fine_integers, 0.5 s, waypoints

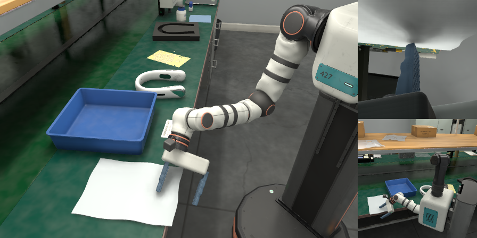R 571 -150 19, 70 41 -59, -67 67 -32, 96. Camera 810 281 640, -45 -65 -61, -82 57 0
57134,-14965,1923,-9951,19668,687,9600

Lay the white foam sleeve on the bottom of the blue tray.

53207,-13863,2018,-9901,18361,838,9600
